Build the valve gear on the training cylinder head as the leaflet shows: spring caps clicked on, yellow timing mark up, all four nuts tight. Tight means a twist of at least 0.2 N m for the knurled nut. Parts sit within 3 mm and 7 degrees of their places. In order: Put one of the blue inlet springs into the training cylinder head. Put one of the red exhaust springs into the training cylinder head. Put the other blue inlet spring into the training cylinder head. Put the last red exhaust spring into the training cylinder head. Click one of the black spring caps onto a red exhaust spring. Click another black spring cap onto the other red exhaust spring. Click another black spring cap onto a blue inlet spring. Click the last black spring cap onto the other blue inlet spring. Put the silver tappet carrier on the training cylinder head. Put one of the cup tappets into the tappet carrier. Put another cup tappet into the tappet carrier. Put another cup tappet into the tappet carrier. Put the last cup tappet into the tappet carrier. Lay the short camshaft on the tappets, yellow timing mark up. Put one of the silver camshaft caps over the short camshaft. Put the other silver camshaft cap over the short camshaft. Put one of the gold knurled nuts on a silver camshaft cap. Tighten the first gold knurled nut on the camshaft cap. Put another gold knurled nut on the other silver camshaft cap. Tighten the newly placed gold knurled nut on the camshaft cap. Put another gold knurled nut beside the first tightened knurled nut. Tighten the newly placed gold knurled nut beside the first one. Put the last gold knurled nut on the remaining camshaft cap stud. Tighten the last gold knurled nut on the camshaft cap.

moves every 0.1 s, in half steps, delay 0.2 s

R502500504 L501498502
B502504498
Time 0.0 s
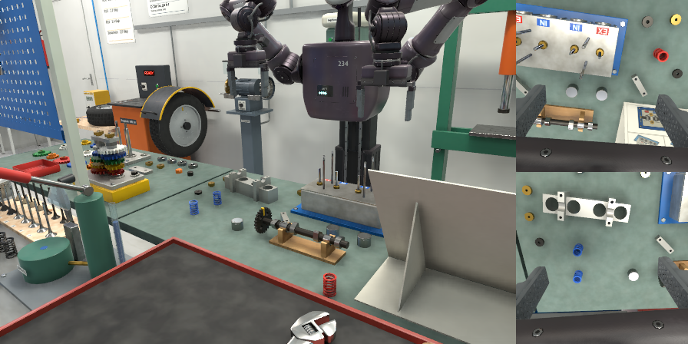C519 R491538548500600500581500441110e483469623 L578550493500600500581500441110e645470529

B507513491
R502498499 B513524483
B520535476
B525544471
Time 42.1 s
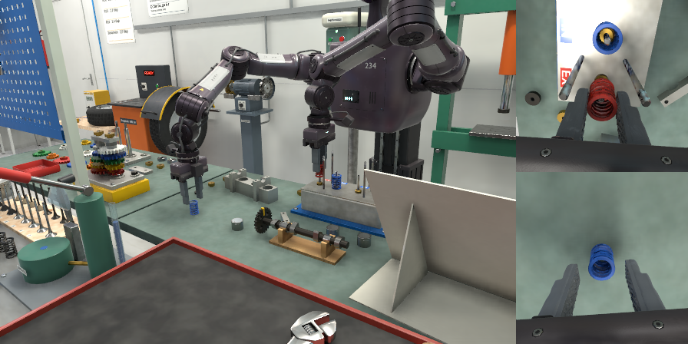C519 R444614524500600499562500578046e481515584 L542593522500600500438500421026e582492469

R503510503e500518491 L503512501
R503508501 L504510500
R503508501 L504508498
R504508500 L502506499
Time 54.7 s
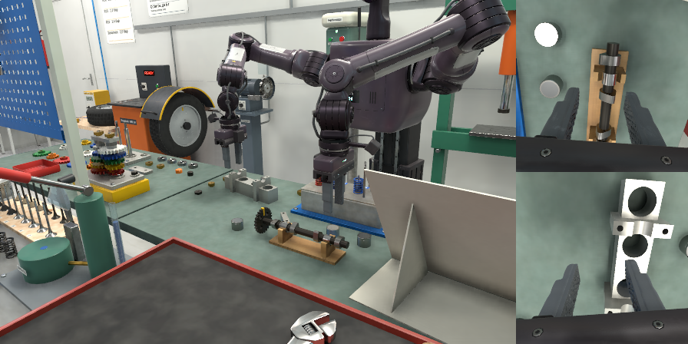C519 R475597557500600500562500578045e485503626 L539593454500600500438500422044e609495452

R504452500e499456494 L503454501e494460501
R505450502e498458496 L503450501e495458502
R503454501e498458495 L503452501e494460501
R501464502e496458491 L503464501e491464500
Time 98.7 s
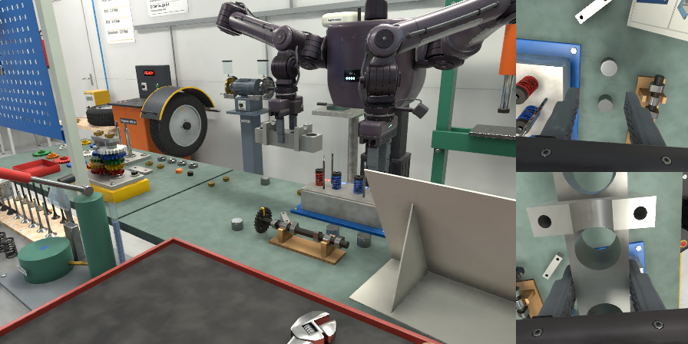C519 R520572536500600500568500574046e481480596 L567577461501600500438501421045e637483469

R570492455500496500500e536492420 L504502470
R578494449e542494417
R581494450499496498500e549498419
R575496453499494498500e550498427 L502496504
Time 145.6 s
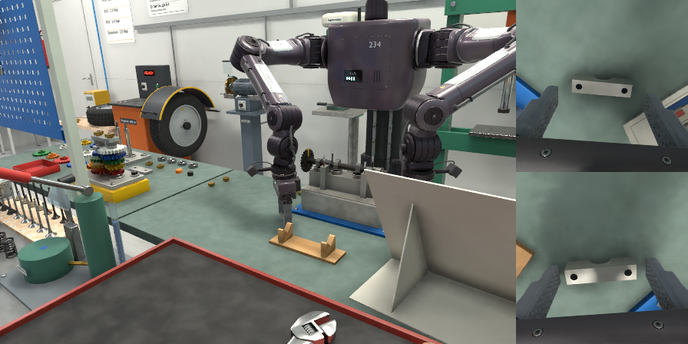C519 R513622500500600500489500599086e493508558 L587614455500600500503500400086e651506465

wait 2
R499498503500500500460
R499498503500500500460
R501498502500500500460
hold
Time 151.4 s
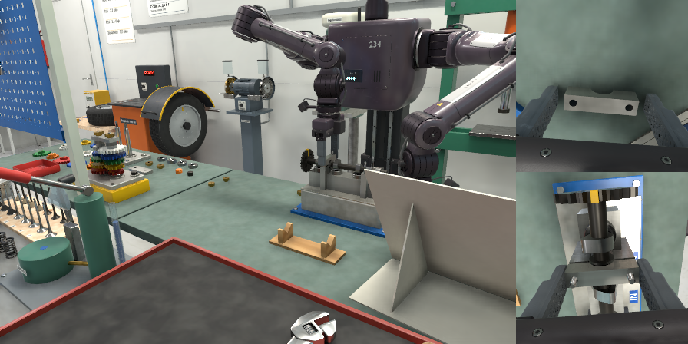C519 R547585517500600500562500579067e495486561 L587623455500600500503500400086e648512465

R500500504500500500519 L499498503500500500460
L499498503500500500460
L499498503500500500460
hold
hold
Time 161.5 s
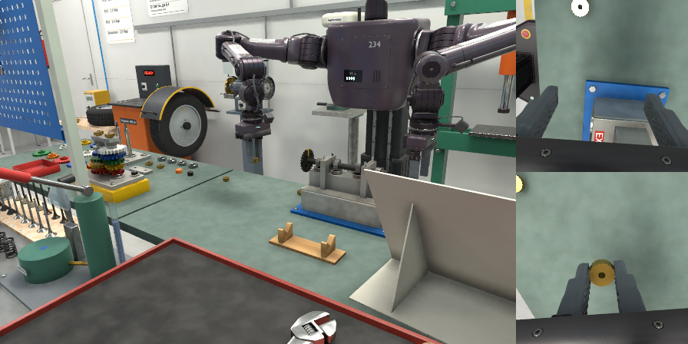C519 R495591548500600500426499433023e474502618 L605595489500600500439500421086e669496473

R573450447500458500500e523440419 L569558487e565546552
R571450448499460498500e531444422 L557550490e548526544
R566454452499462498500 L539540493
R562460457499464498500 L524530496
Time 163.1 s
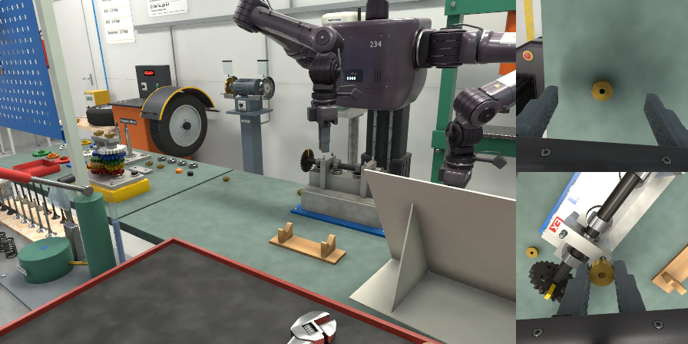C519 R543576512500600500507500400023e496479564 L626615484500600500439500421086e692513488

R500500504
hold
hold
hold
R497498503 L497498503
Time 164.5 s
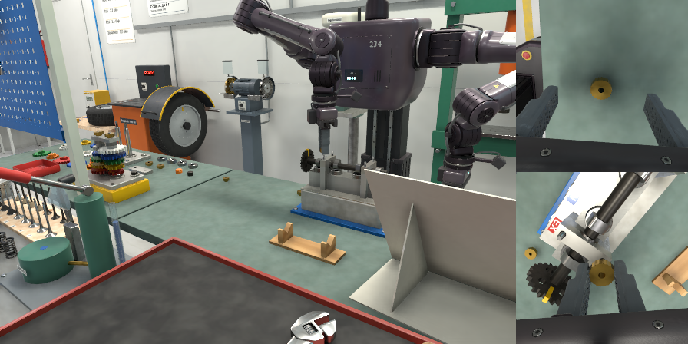C519 R543577512500600500507500400023e496480564 L625615484500600500439500421086e692513487

L499510503
R499502503 L501510502
R500502504 L501510502
R500502504 L499510503
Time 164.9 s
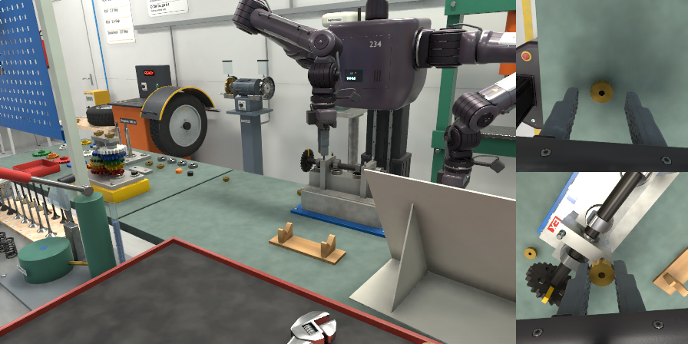C519 R543577513500600500507500400023e496480564 L625618484500600500438500421046e691513486

R500502504 L499508503
R499502503 L499508503500500500506
R499504503 L499510503
R500508504 L499510503
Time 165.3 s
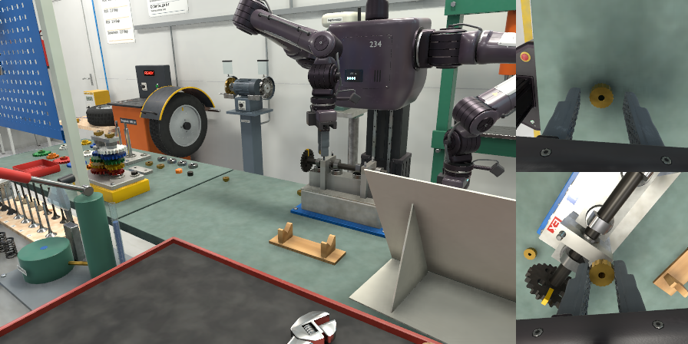C519 R543578513500600500507500400023e496480564 L625620484500600500438500421042e690513485

R500510504 L499508503
R500508504 L500508504
R500506504 L502506504
hold
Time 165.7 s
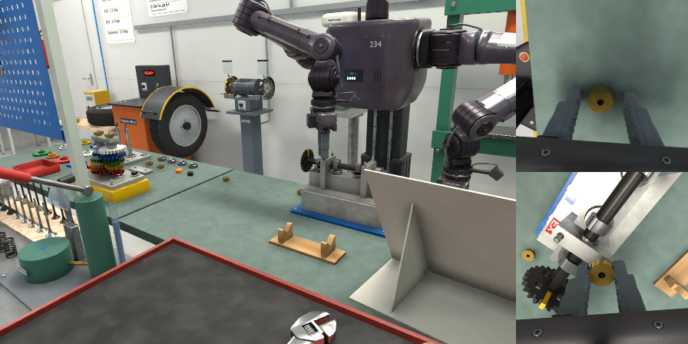C519 R543580513500600500507500400023e496481563 L625623484500600500438500421042e689514484

hold
R501500506500546500500 L499498503
R501500506500594500500
R500500504499610498500e492522497
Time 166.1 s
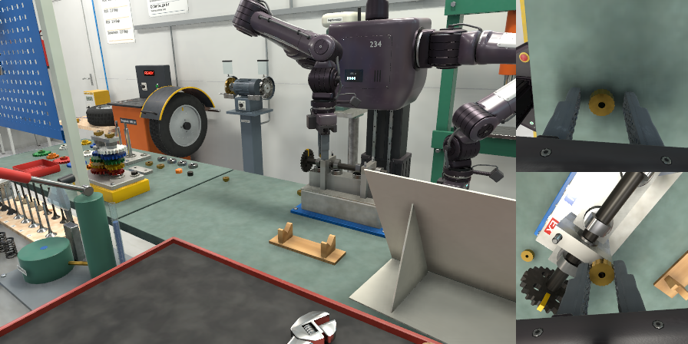C519 R543580512500600500502500400023e496482563 L625624484500600500438500421042e688514484

R500500504499612498500e500502500
R500500504500612500500
R499500503500612500500e501502497
R499500503499612498500e502496499
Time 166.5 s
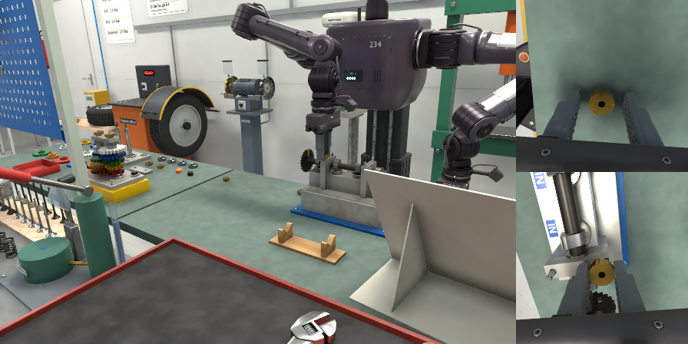C519 R543580513500600499435500424023e494485563 L625624484500600500438500421042e688514484

R499500503500612500500
R497500503500612500500e500498500
R497500503499610498500
R497500503500610500500e502496499
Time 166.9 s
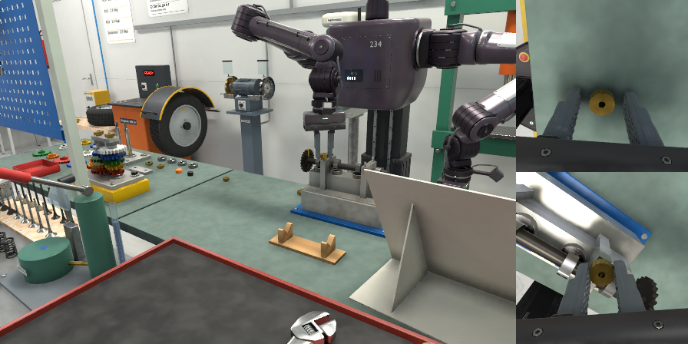C519 R543580513500600500400500499023e494486563 L625623484500600500438500421042e688514484

R496500502500612500500e504494498
R495500504500612500500e499504498
R495498504500612500500e502498499
R495498504500612500500
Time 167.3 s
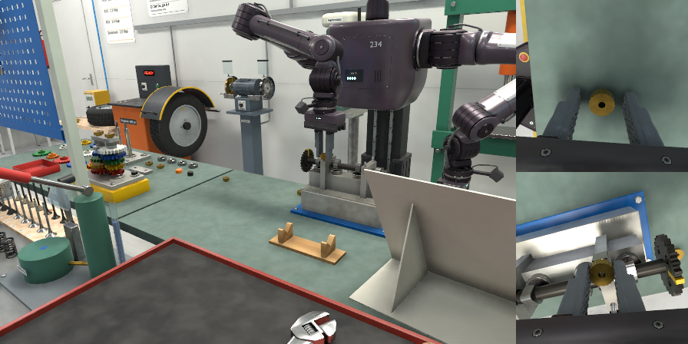C519 R543580513500600500441500581023e495485563 L625624484500600500438500421042e688514484

R495498504500612500500e501502497
R495498504500612500500e504494498
R494498507500612500500e502498499
R494498507500612500500e502498499
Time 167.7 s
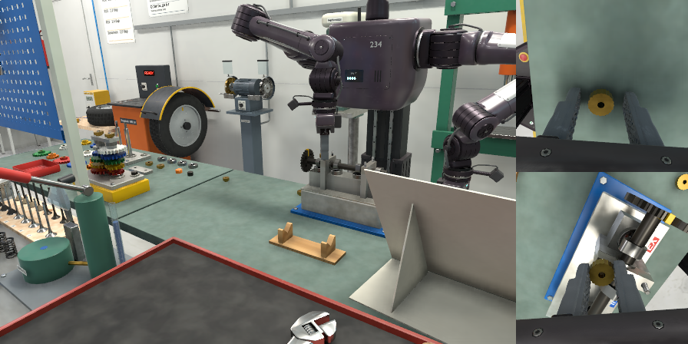C519 R544580512500600500512500599023e494485563 L625623484500600500438500421042e688514484

R494498507502612499500e501504497
R495498509502612499500e504496498
R497498508500612500500e505500496
R497498508502610499500
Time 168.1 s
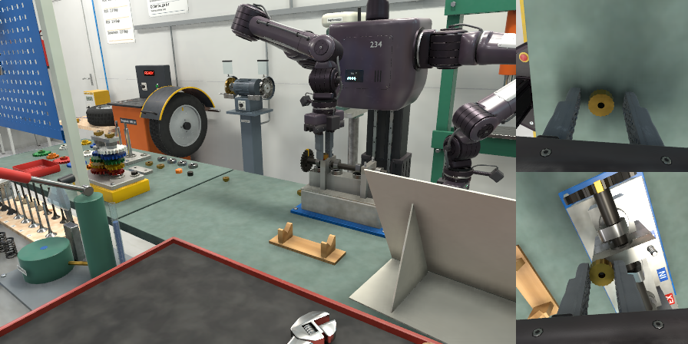C519 R543580512500600499588500547023e494485563 L625624484500600500438500421042e688514484

R497498508502604499500e494520496
R497498508502564499500
R500498509500522500500
hold
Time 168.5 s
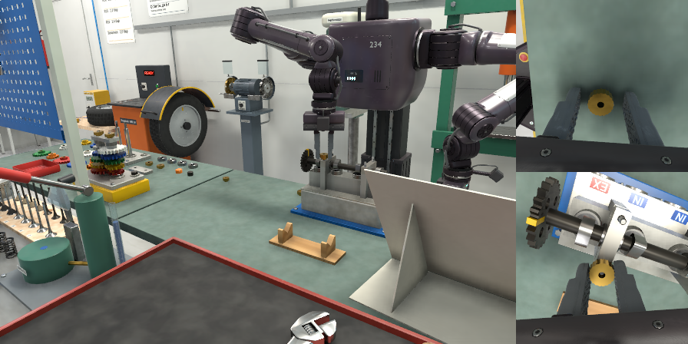C519 R543581512500600499596500472023e493487563 L625624484500600500438500421042e688514484

hold
R500498504500500500500
hold
hold
hold
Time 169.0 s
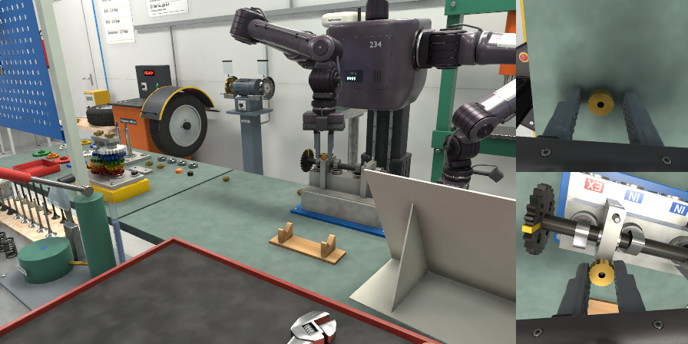C519 R543581512500600499594500467023e493488562 L625624484500600500438500421042e688514484

R499498503500500500500
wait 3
R500498504500500500514
R501498506500498500510
R500498509502496499500
hold
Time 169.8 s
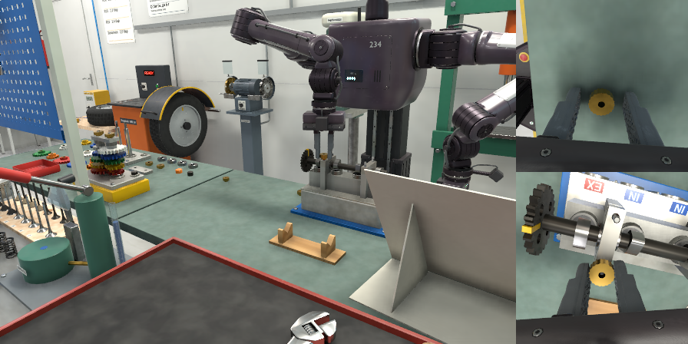C519 R543581512500600499594500467023e494488562 L625624484500600500438500421042e688514484

R498498505500492500500
R499500503500452500500
R501500502500410500500
R501498502498390501500e514476498
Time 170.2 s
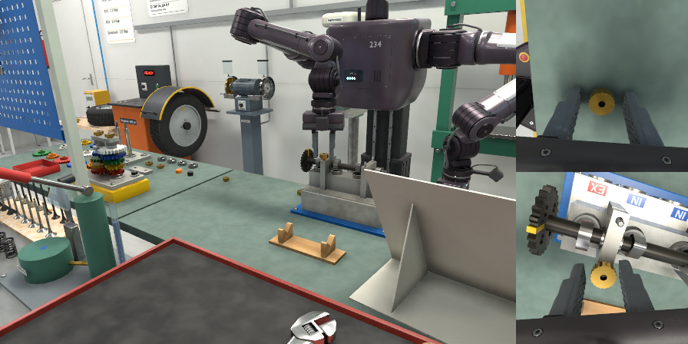C519 R543580513500600500597500475033e493488563 L625623484500600500438500421042e688514484

R499498503498386501500
R500498504500386500500e513472501
R500500504500386500500
R499500503500386500500
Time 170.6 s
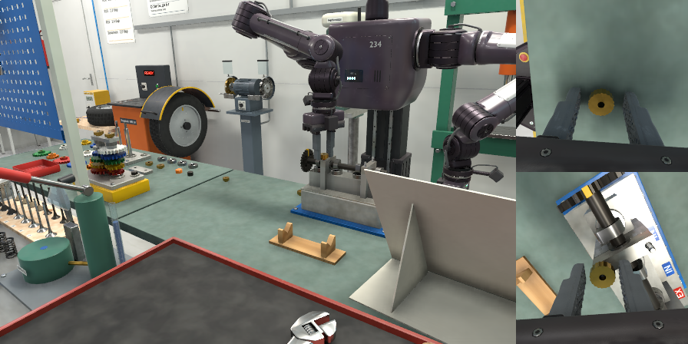C519 R543580513500600499589500545033e495483563 L625624484500600500438500421042e688514484

R501498502498388501500e520472500
R499498503498388501500
R500498504500386500500
R500498504500386500500e522474499
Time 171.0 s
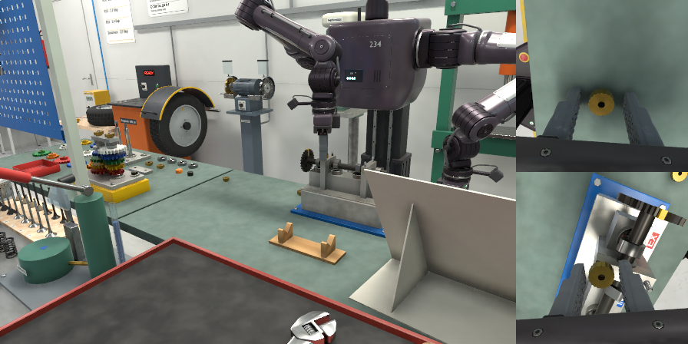C519 R543580513500600499513501599033e498477563 L625624484500600500438500421042e688514484

R499498503498386501500
R499498503498386501500
R500500504500386500500e528472498
R500500504500386500500
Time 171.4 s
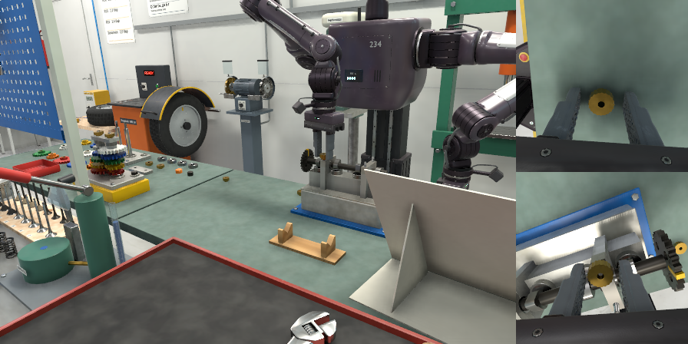C519 R543580513500600500432500573033e503471564 L625623484500600500438500421042e688514484

R501498502498386501500
R501498502498388501500e531476501
R499498503500388500500
R499498503500386500500
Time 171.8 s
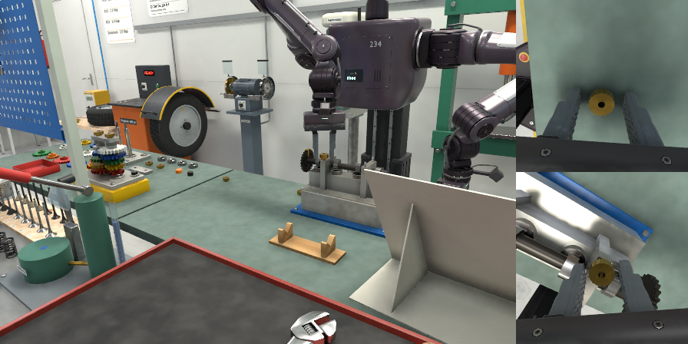C519 R543581513500600500400500495033e508465564 L625624484500600500438500421042e688514484

R499498503500386500500e533476500
R500500504498386501500e528482498
R500498504498386501500e514492498
R499498503500388500500e501500497
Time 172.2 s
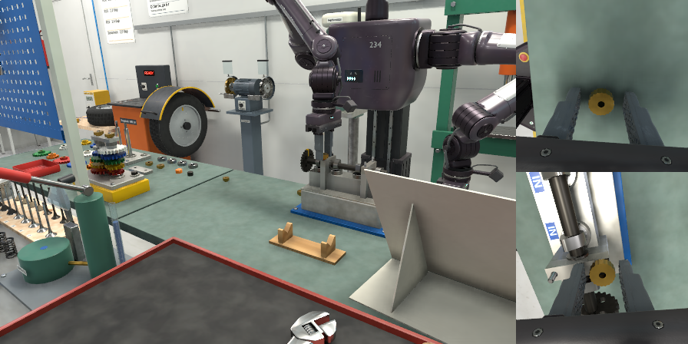C519 R543580513500600500431500428033e516460564 L625623484500600500438500421042e688514484

R499500503500388500500e498504496
R499500503500386500500e501504497
R499498503500394500500
R499498503500434500500
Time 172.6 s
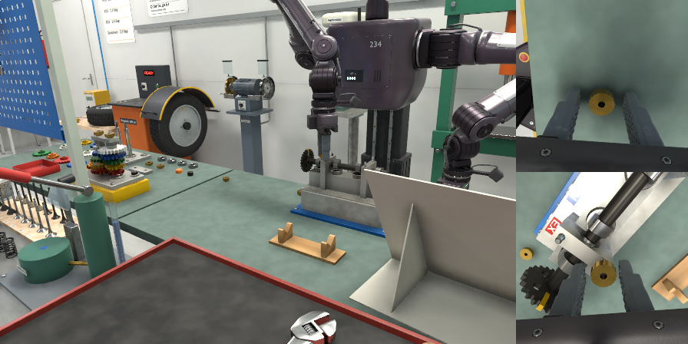C519 R543581513500600499521499402033e517458564 L625624484500600500438500421042e688514484

hold
hold
hold
R499500503500500500467
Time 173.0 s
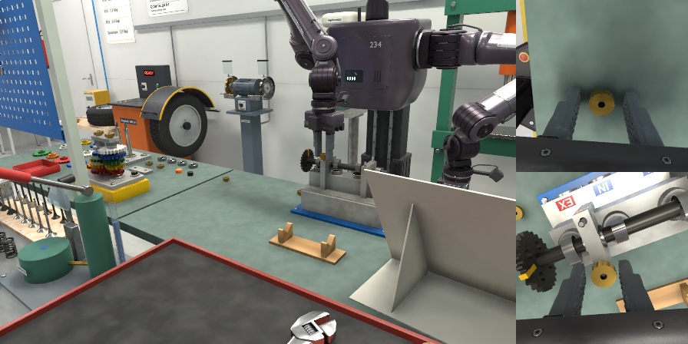C519 R543580513500600500558500418033e519457564 L625623484500600500438500421042e688514484

hold
R502498504
hold
hold
hold
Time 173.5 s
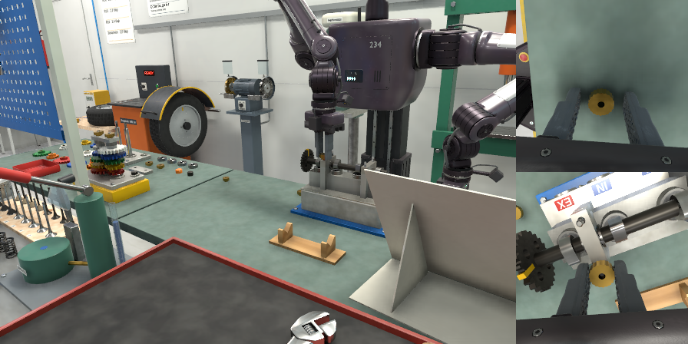C519 R543581512500600500558500418024e519457564 L625624484500600500438500421042e688514484

R499498507500508500500
R499498507500548500500
R499498507500592500500
R499498507500612500500
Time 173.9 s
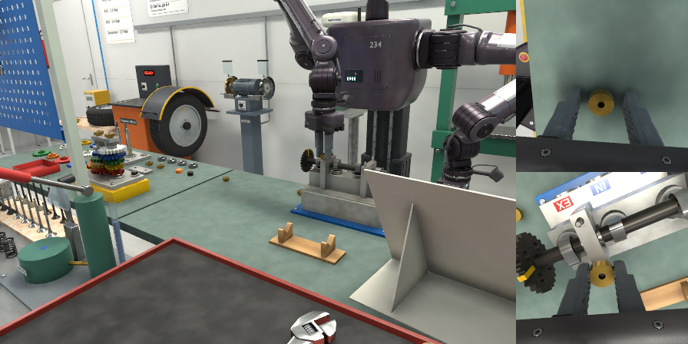C519 R543581512500600499556499417023e519457564 L625624484500600500438500421042e688514484

R498498505500614500500
R498498505500614500500
R498498505499616498500e472526495
R498498505499616498500
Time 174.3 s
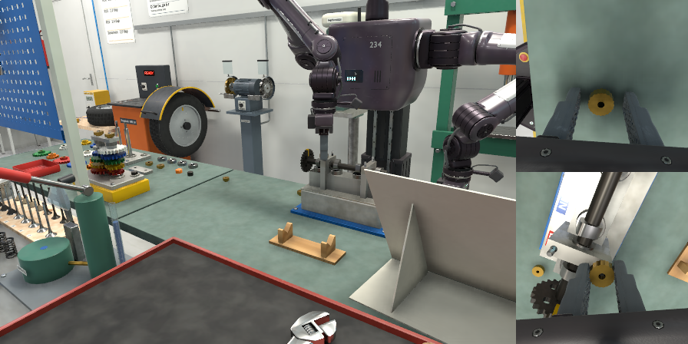C519 R543581512500600499473499404023e512462564 L625624484500600500438500421042e688514484

R498498505500616500500
R498498505502616499500
R498498505501616497500e479528496
R498498505499614498500
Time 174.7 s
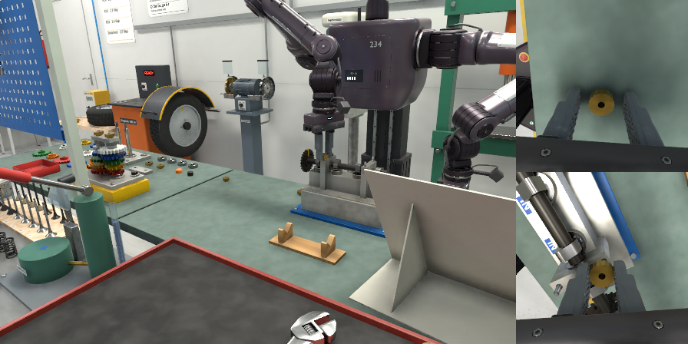C519 R543581512500600499409499459023e505468564 L625624484500600500438500421042e688514484

R498498505500614500500
R498498505500616500500
R498498505499616498500e483528497
R498498505501614497500
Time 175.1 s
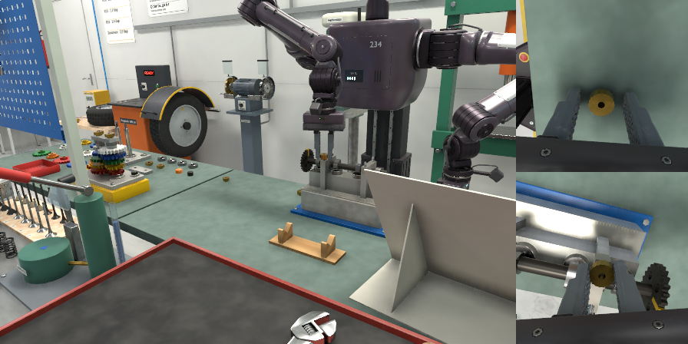C519 R543581512500600499410500543023e500474563 L625624484500600500438500421042e688514484

R498498505501614497500
R498500505500616500500e488526497
R498500505500616500500
R498500505500614500500
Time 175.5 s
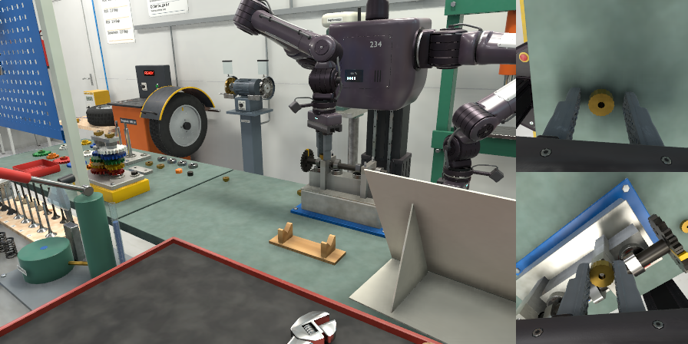C519 R543581512500600500464500593023e496481563 L625624484500600500438500421042e688514484

R498500505500614500500e492518497
R498500505499616498500e502498499
R498500505499616498500
R498500505502614499500e501502497
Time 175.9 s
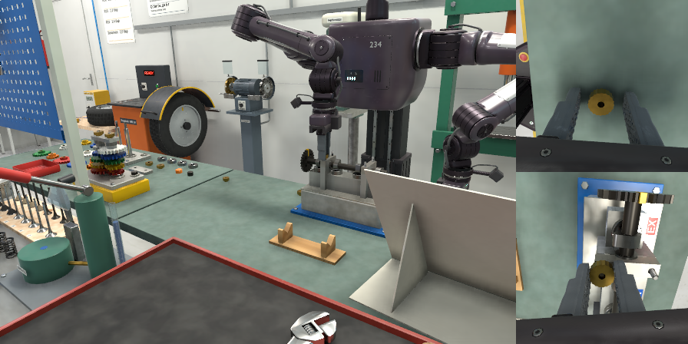C519 R543581512500600499558501581023e494486562 L625623484500600500438500421042e688514484

R498500505502614499500e503498497
R498500505500614500500
R498500505499606498500e493520499
R498500505499566498500
